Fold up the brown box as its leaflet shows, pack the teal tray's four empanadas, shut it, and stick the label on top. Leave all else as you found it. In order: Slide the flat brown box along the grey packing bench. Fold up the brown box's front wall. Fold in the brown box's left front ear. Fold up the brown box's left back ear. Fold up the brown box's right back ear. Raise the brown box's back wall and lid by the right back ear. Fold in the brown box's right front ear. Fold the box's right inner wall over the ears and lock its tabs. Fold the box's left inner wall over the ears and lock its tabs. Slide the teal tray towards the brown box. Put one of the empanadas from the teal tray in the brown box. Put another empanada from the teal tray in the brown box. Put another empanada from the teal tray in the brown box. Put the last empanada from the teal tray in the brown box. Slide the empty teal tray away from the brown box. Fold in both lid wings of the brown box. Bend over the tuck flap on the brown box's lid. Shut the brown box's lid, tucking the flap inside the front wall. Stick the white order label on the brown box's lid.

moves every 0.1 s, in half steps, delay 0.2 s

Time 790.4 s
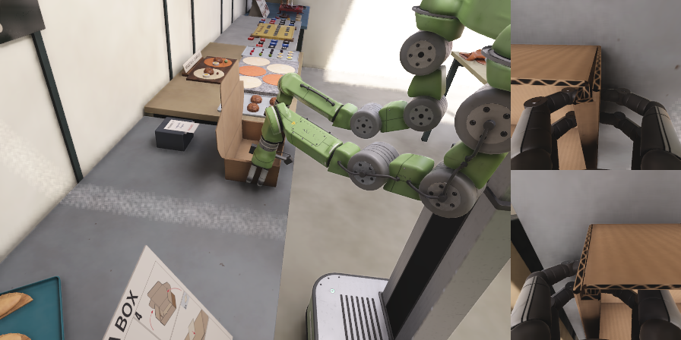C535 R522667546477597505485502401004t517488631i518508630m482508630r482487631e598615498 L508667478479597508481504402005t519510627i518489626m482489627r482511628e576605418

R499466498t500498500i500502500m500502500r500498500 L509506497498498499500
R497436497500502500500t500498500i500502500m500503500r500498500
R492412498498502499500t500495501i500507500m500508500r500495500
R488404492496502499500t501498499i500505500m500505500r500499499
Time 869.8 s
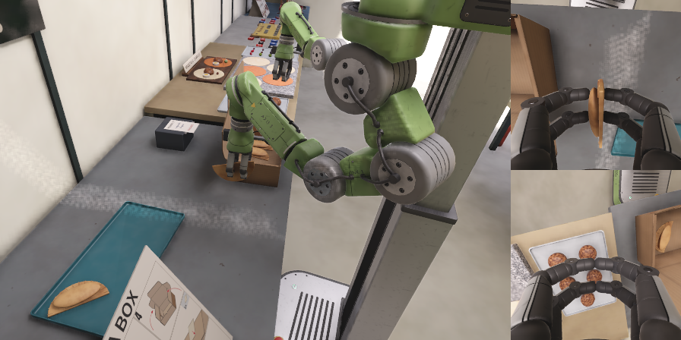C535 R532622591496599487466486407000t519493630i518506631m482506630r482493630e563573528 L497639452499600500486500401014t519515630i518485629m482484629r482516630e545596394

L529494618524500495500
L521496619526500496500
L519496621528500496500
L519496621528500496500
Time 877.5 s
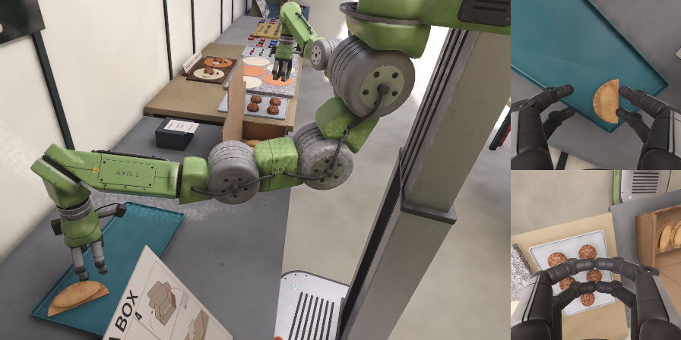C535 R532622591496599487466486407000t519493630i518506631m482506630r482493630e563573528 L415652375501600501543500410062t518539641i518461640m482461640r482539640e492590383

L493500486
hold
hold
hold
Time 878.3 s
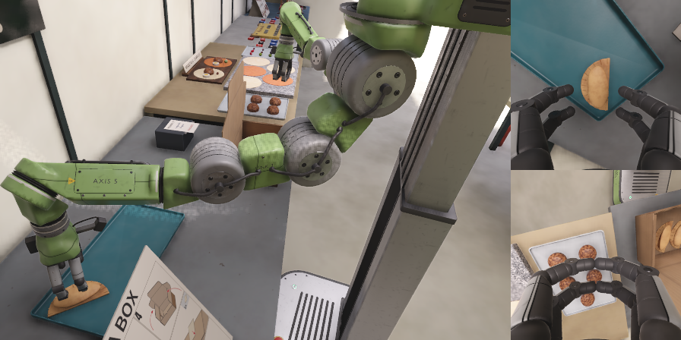C535 R532622591496599487466486407000t519493630i518506631m482506630r482493630e563573528 L410652366500600500547500412062t518539641i518461640m482461640r482539640e486586379

L500534494500498500500t500498497i500500499m500500499r500500499
L500536494t500499500i500503500m500502500r500497500
L500538496500498500500t500501500i500501497m500500497r500500497
L502538498t500498495i500503493m500503493r500497493
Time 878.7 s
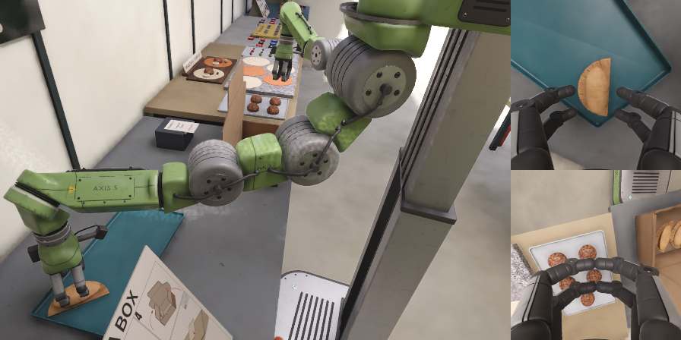C535 R532622591496599487466486407000t519493630i518506631m482506630r482493630e563573528 L410658366500600500548500412056t518535637i518464638m482464638r482536638e486588378

Rm500497499 L502538498500498502500t500497493i500502493m500502493r500498493
L502528498i500502495m500503495r500497495
L502514500i500499500m500500499r500501500
L502502500t500501503i500503499m500504499r500497499
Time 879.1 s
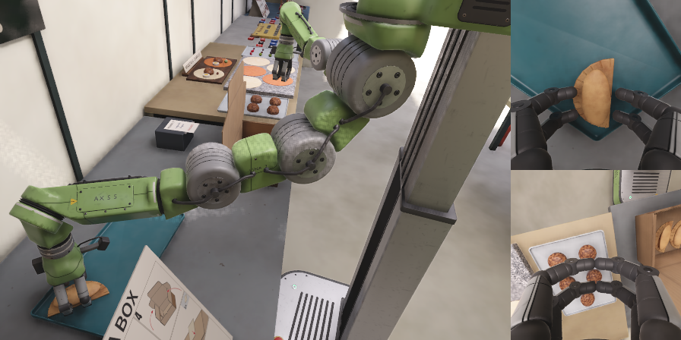C535 R532622591496599487466486407000t519493630i518506631m482506630r482493630e563573528 L410666365500600500549500413050t518533633i518467633m482467633r482533633e484589378

Lt500502502i500501499m500501499r500500499
Rm500498499 Lt500497499i500505499m500504499r500496499
Lt500495498m500505500r500495500
Lt500495498i500505500m500505500r500495500
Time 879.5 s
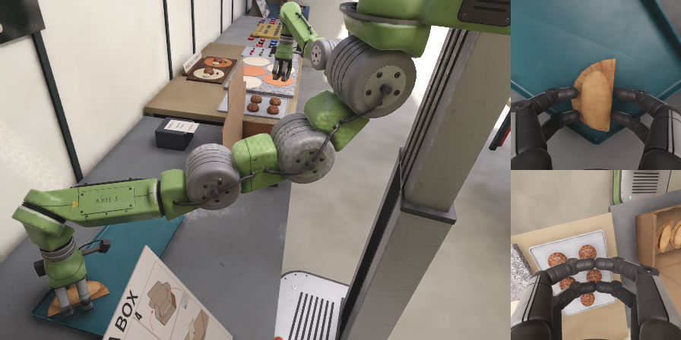C535 R532622591496599487466486407000t519493630i518506631m482506630r482493630e563573528 L410668365500600500549500413048t518534633i518469631m482470631r482531631e484589378

Li500505500m500505500r500495500
Lt500494500i500505500m500501500r500495500
Li500505500m500499500r500495500
Li500500499r500500499
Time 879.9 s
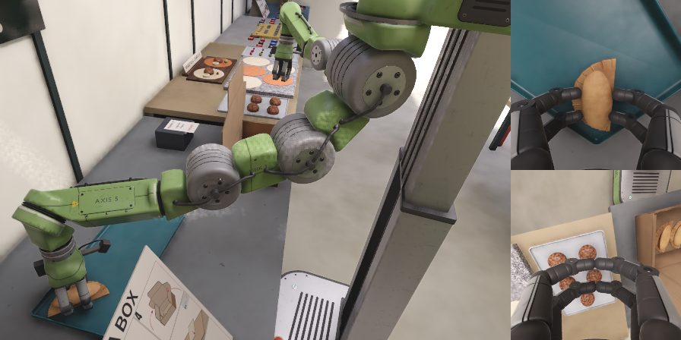C535 R532622591496599487466486407000t519493630i518506631m482506630r482493630e563573528 L410668365500600500549500413039t518528631i518474631m482474631r482526631e485590378

Lt500501499i500502499m500502499r500498499
Lt500500498i500505498m500506498r500496498
hold
hold
hold
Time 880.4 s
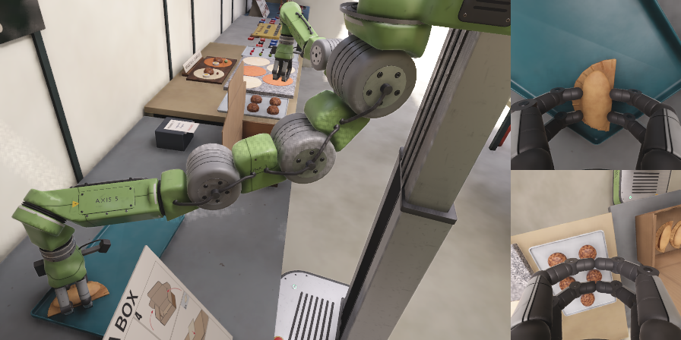C535 R532622591496599487466486407000t519493630i518506631m482506630r482493630e563573528 L410668365500600500549500413034t518525630i518475630m482476630r482524630e484589378

hold
hold
Lm500501500
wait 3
L504502500500504500500
Re498498502 L510502509500516500500e508518504
L517502517500528500500e515526509
L519502517500528498500r500496499
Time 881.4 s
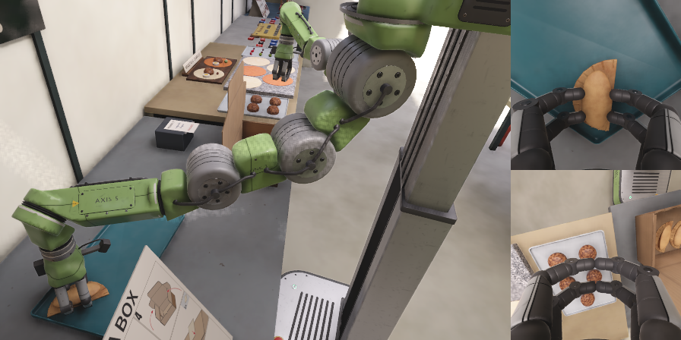C535 R532622591496599487466486407000t519493630i518506631m482506630r482493630e563573528 L410667365500600500549500413031t518525629i518478629m482478629r482524630e485590378

L512502509500516498500
hold
hold
L502500498500500500500
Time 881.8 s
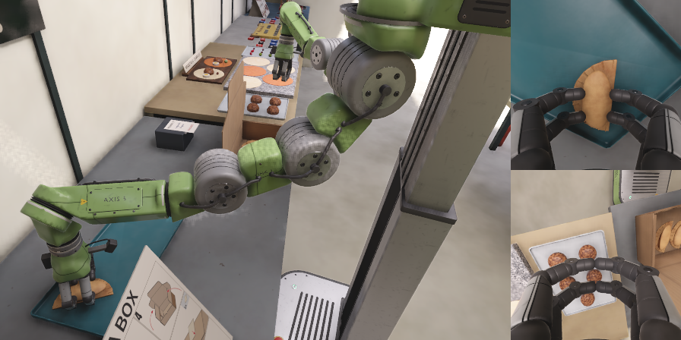C535 R532622591496599487466486407000t519493630i518506631m482506630r482493630e563573528 L412667368500600500535500406030t518525629i518479629m482478629r482524630e487593380

hold
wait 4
L506502506500512500500
R500500500 L511502515500522500500
L517502519500532500500
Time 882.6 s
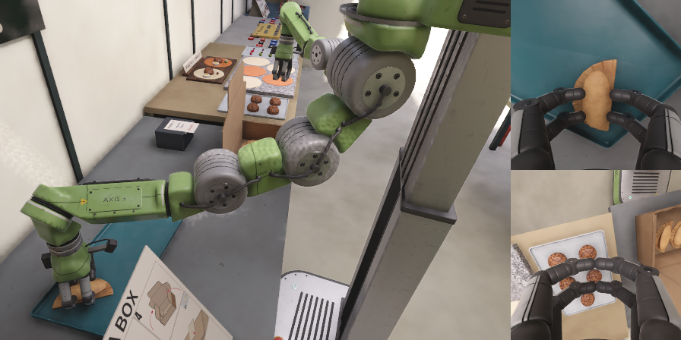C535 R532622591496599487466486407000t519493630i518506631m482506630r482493630e563573528 L412667368500600500534500406030t518525629i518479629m482478629r482523630e487593380

L519504521500536500500
R502498498 L521504523500538500500
L521502521500536498500r500497499
L515500515500522498500t500502503i500497503m500497503r500501502
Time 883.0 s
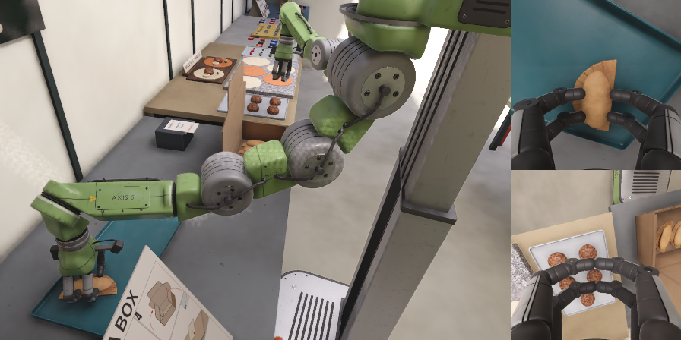C535 R532622591496599487466486407000t519493630i518506631m482506630r482493630e563573529 L414667371500600500516500401030t518525629i518479629m482479629r482523630e491596381

L508498506t500508508i500489508m500489508r500509507
L502496504502502500500t500512509i500486509m500486509r500514509
L500492502t500512508i500485508m500484509r500514508
L500490500t500507504m500490505r500509504
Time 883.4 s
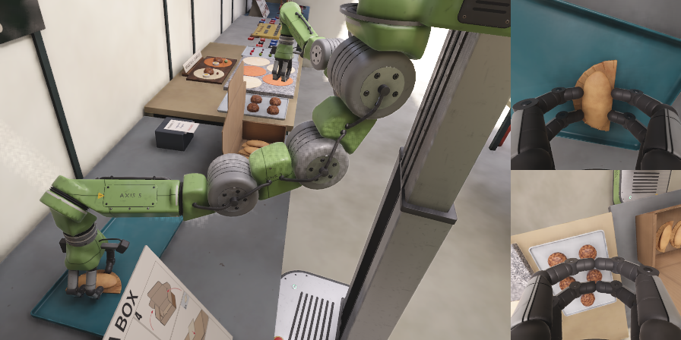C535 R532622591496599487466486407000t519493630i518506631m482506630r482493630e563573528 L417667374500600500499500400035t518527633i518476632m482476632r482525632e493598383

L502490498m500495502
L502492500m500499500
L502494500t501502500
Rm500499499 L502496500t501500500
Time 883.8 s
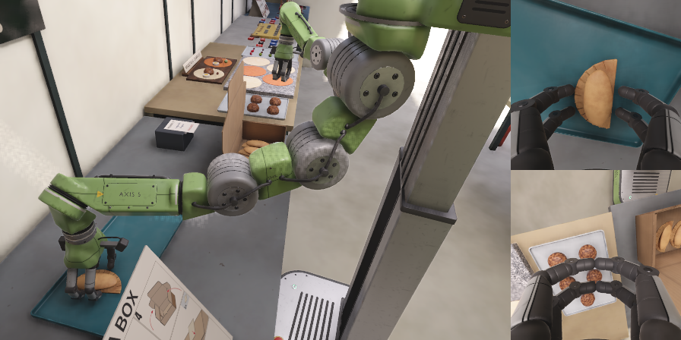C535 R532622591496599487466486407000t519493630i518506631m482506630r482493630e563573528 L417666375500600500499500400061t518539640i518462640m482461641r482538640e493597383

hold
hold
Rm500498499
L502500500
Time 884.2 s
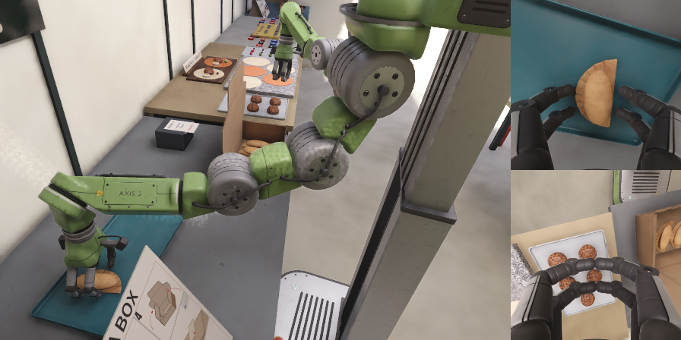C535 R532622591496599487466486407000t519493630i518506631m482506630r482493630e563573528 L417665375500600500499500400061t519539641i518461640m482461640r482539640e493597383

L502512500
L502522498t500498497i500502496m500503496r500497496
L502524498t500497499i500503500m500503500r500497500
L502520498t500496499i500506499m500506499r500494499
L502522502t500496500i500506500m500506500r500494500
L502526500i500506499m500506499r500494499
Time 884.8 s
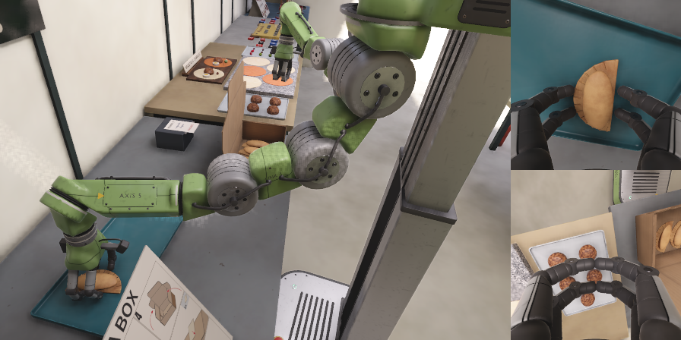C535 R532622591496599487466486407000t519493630i518506631m482506630r482493630e563573528 L417668375500600500499500400059t519537639i518463638m482463638r482537638e493598383

L504526500
Lt500497499i500504499m500503499r500497499
L506526500r500498499
hold
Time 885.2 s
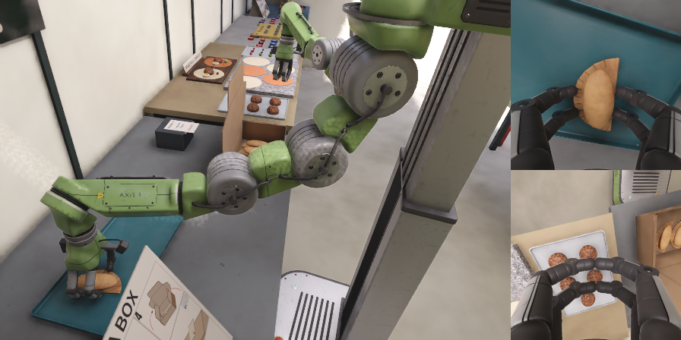C535 R533622591495599487466486407000t519493630i518506631m482506630r482493630e563573529 L416668375500600500499500400052t519535637i518467637m482468638r482532638e492597383

Lt500498499i500503499m500502499r500497499
Rm500497499
L506522498t500498499i500503499m500502498r500496498
L506520498500500498500i500503499
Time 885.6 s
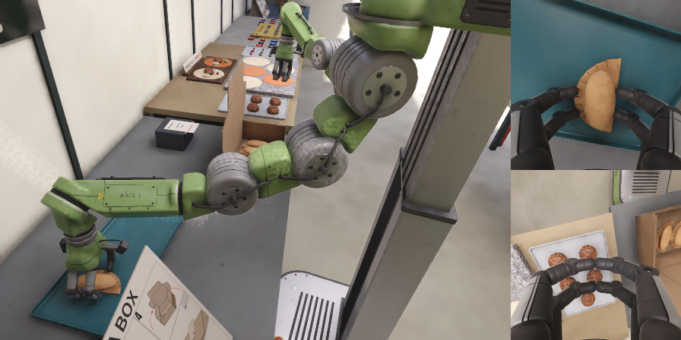C535 R533622591496599487466486407000t519493630i518506631m482506630r482493630e563573529 L416668375499600500499500400049t519533636i518469636m482469636r482532636e492598383

L506520498
hold
Rm500498499 Lr500497500
hold
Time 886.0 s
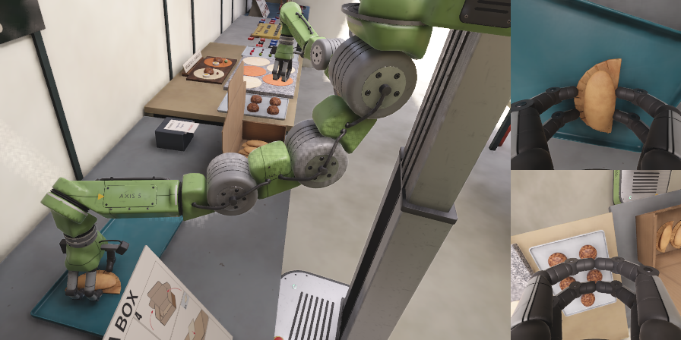C535 R533622591496599487466486407000t519493630i518506631m482506630r482493630e563573529 L416669375499600500499500400048t519533634i518468634m482469634r482532634e492598383

hold
L506520496504500498500
L506522496508500498500
L506520496512500499500
L506518498514500499500
L506518500512500499500
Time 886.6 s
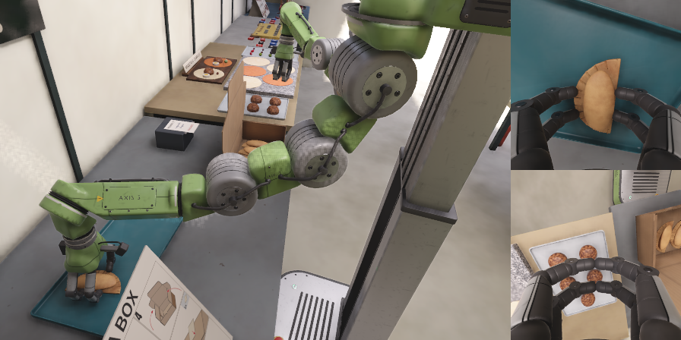C535 R533622591496599487466486407000t519493630i518506631m482506630r482493630e563573529 L416669375499600502499502400048t519532633i518468634m482468634r482531633e492598382

L506518502510500499500
L508518504510500497500
L508516504t500499500i500504497m500503497r500497499
L506508500502500498500
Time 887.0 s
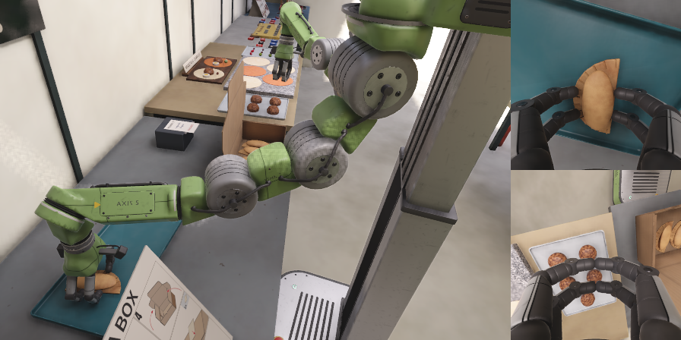C535 R532622591496599487466486407000t519493630i518506631m482506630r482493630e563573529 L416669374499600508499508400046t519531633i518469634m482470634r482530633e492597381

L506498498494500500500t500498499
L506490500488500499500t500497497i500503497m500502497r500497497
L506484502484500499500i500502498m500502498
L504486502488500501500t500493498i500506498m500506498r500493497
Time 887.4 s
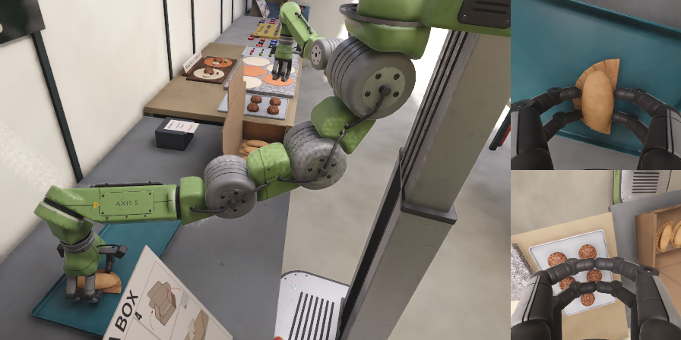C535 R532622591496599487466486407000t519493630i518506631m482506630r482493630e563573529 L416669375500600508499508400044t519531632i518471632m482472632r482529632e492597381

Lt500495499i500505498m500506498r500494498
hold
hold
Lm500504499
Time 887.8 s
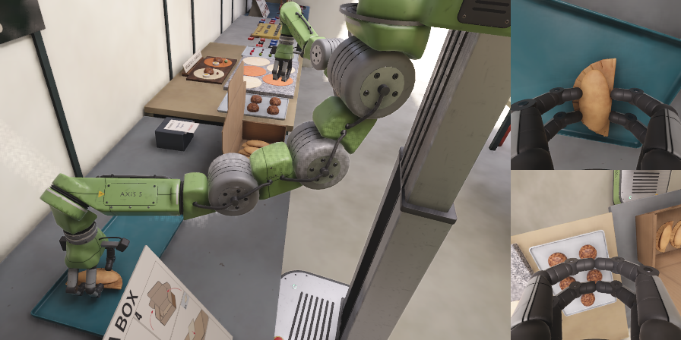C535 R532622591496599487466486407000t519493630i518506631m482506630r482493630e563573528 L417666375500600500499500400036t519526630i518475630m482474630r482526630e494598383

Li500502500
L502496502494500500500
L502488506482500501500
L501482512472500500500
